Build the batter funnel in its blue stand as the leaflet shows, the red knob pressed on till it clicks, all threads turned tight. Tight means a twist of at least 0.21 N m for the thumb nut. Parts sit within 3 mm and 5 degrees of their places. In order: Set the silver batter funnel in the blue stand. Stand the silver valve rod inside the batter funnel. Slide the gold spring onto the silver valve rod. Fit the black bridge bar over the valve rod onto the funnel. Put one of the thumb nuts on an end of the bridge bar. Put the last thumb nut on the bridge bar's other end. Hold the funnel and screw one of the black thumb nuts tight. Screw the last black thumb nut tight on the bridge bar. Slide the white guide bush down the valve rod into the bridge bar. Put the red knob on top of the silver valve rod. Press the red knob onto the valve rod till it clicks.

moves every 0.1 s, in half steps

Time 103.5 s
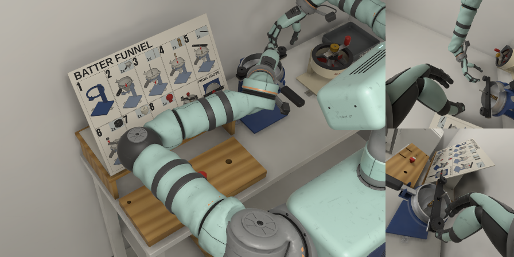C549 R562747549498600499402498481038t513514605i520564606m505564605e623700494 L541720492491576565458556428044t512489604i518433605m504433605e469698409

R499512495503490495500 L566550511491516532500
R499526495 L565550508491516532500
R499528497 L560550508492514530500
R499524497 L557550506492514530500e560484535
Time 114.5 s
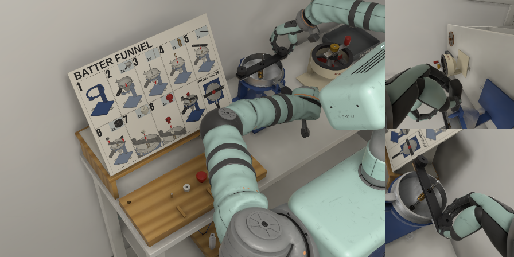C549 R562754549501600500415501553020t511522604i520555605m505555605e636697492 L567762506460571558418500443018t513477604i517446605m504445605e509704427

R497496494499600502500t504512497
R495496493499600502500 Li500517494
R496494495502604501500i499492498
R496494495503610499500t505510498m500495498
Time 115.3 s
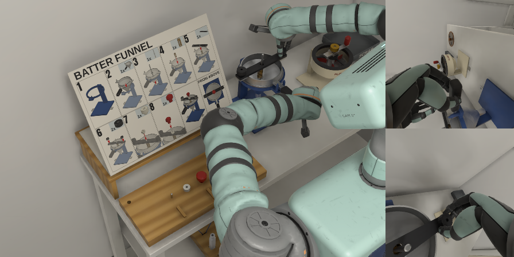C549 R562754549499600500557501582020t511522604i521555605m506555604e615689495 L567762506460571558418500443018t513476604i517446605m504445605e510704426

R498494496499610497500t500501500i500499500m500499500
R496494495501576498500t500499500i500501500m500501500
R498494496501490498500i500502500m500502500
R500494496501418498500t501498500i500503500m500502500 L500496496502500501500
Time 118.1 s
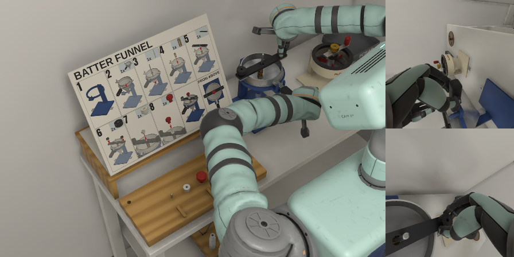C549 R562754549499600499546502589020t512523604i520556605m505555605e619691495 L567762506460571558418500443018t512476604i517446605m504445605e510704427

R498494496502610497500t501505499i499497499m500498499
R498494496502608497500t499500500i500501500m500501500
R498494496501544498500t500499500
R498494496503454499500t500498500i500502500m500502500
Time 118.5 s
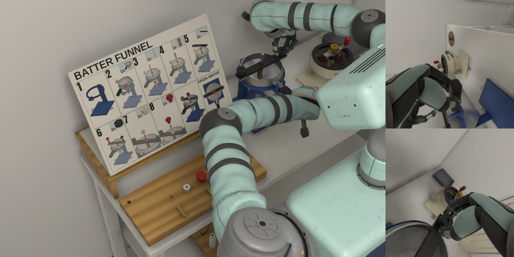C549 R561754549500600499581501559023t511522604i520557605m505557605e601692493 L567762506460571559418500443018t512476604i517446605m504445605e510704427

R500494496503406499500t501497500i500502500m500502500
R501494494502394501500t500497500i500503500m500503500
R500494496500390500500
R499494497500390500500t500498500m500502500e590500492
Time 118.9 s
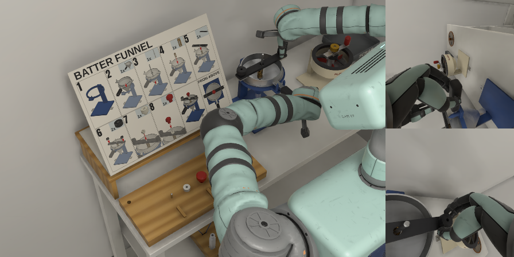C549 R561754548500600499512501599029t511519604i520560605m505560605e622691494 L567762506460571559418500443018t512476604i517446605m504445605e510704426

R499496497502392501500t501499500
R499496497501392503500
R499496497499396502500
R501496498500402500500
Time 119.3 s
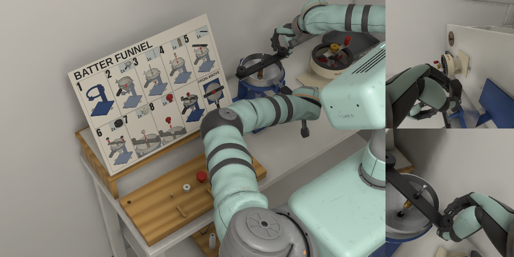C549 R561754548501600500436501577030t512518604i520561605m505561605e636691492 L567762506460570559418500443018t512476604i517446605m504445605e510704426

R499496502500402500500
R499496502499398502500e483560502
R498496499499394502500t500504500i500495500m500495500
R499498497499392502500
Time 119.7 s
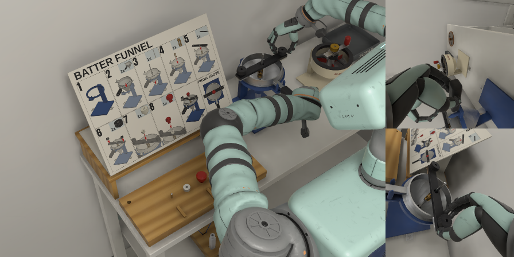C549 R562754549501600500400501510026t512520604i520559605m505559605e633701493 L567762506460571558418500443018t512476604i517446605m504445605e510704426

R499496495501410503500t500504500i500495500m500495500
R497496494502454501500t500503500i500496500m500496500
R500496493501488498500i499498499m500498499
R501496494t500508498i499497499m500497498
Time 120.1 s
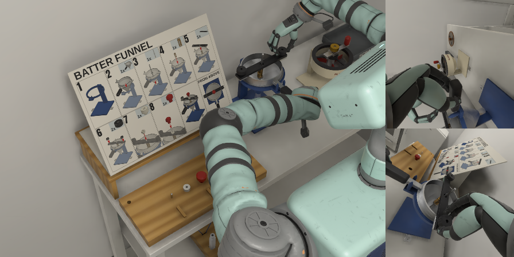C549 R561754549500600500402500479022t513521605i520555605m505556605e621705494 L567762506460571559418500443018t512476604i517446605m504445605e510704427

Rt501512497i499495499m500496498
R499496497501522498500t501508498i500497499m500497499
R499496497501564498500t500508498i499496499m500496499
R500496496500596500500
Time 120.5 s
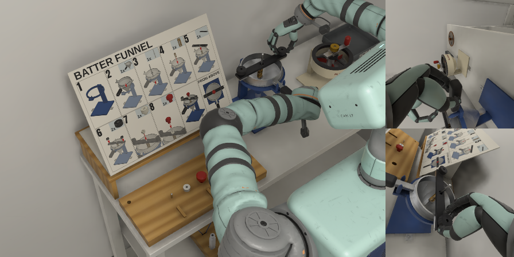C549 R561754549501600500401501511021t513522604i520555605m505556605e628704493 L567762506460571558418500443018t512476604i517446605m504445605e510704427

R501494494502606501500t500509498m500495498e565452492
R499496495502604501500t501511498i499495499m500494498
R499496495499600502500t501511497i499494499
R499496495499600502500t502512497
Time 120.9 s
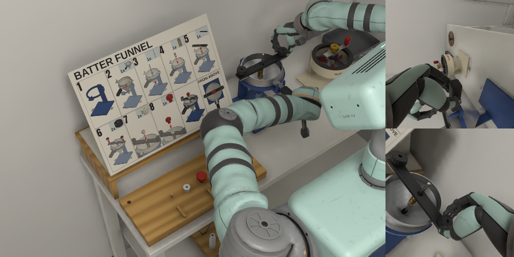C549 R562754548501600499438501578020t511523604i520555605m505556605e637693492 L567762506460571558418500443018t512476604i517446605m504445605e510704426

R498496496502604501500t502511497
R497496498502608501500m500493498
R498496496500610500500
R498496496499610497500e409494509
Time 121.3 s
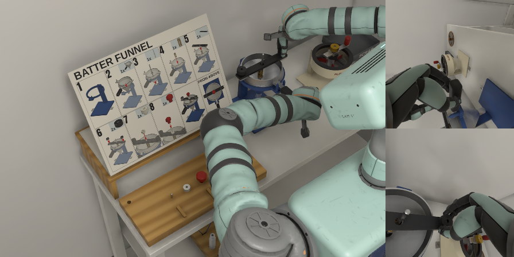C549 R561754549499600499514501599020t511523604i520555605m506556605e627691494 L567762506460571558418500443018t512477604i517446605m504445605e510704426

R498496496499610497500
R499496495499610497500t502507498i500496499m499495498
R499496495499610497500t500502500i500499500m500499500
R499496495499590497500t500499500i500501500m500501500
